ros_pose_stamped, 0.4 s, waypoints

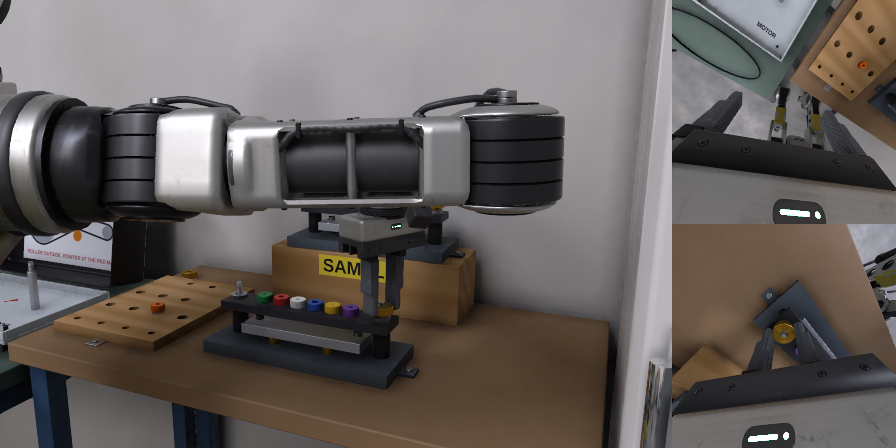R 297 -419 78, 0 0 -100, -69 73 0, 29. L 367 168 244, 0 0 -100, 0 -100 0, 110. Base. Camera -471 -427 347, 97 9 -21, 9 -100 0
right_pose: {position: {x: 0.2975, y: -0.4191, z: 0.0782}, orientation: {x: 0.370, y: -0.929, z: -0.001, w: 0.000}}
right_gripper: {position: 0.0287}
left_pose: {position: {x: 0.3672, y: 0.1683, z: 0.2440}, orientation: {x: 1.000, y: 0.001, z: 0.000, w: 0.001}}
left_gripper: {position: 0.1100}
base: {forward: 0.0000, left: 0.0000, turn_left: 0.000}

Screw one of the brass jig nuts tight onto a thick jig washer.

right_pose: {position: {x: 0.2979, y: -0.4196, z: 0.0802}, orientation: {x: 0.366, y: -0.930, z: -0.001, w: 0.000}}
right_gripper: {position: 0.0417}
left_pose: {position: {x: 0.3675, y: 0.1681, z: 0.2439}, orientation: {x: 1.000, y: 0.001, z: 0.000, w: 0.001}}
